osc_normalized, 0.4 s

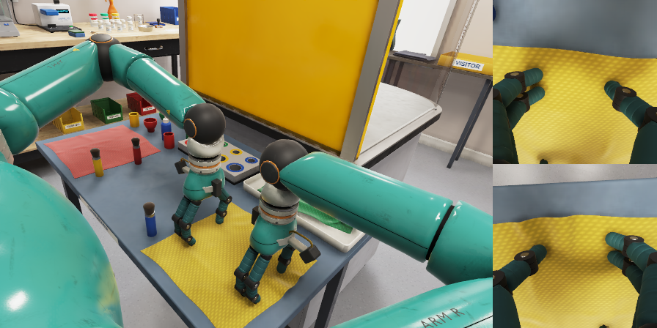R 405 -94 17, -1 -1 -100, -100 1 1, 67, tips 0 -41 145, 12 41 146, -12 45 146. L 408 84 17, -1 -1 -100, 100 0 -1, 67, tips 0 42 145, 12 -43 146, -12 -42 146. Base. Camera 84 -307 470, 65 57 -50, 69 -72 7

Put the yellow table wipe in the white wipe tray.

[0.000, 0.000, 0.000, 0.000, 0.000, 0.000, 0.33, 0.000, 0.025, -0.001, 0.000, -0.035, 0.000, 0.000, -0.038, -0.002, 0.000, 0.000, 0.000, 0.000, 0.000, 0.000, 0.44, 0.000, -0.050, -0.005, 0.000, 0.054, -0.004, 0.000, 0.058, -0.004, 0.000, 0.000, 0.000]
